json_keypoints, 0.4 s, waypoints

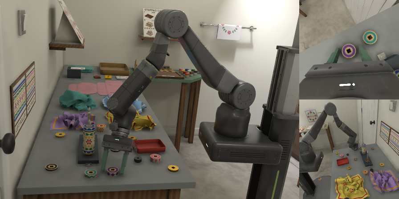R 564 225 18, 14 53 -84, 97 -25 0, 62. Base. Camera 530 1231 592, -8 -96 -28, -100 6 8
{"arm": {"points": [547.5, 161.7, 118.7, 524.4, 234.9, 17.8, 603.4, 214.6, 17.9]}, "base": [0.0, 0.0, 0.000]}

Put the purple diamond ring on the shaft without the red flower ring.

{"arm": {"points": [547.0, 161.6, 118.8, 537.9, 231.2, 18.0, 588.9, 218.2, 18.1]}}
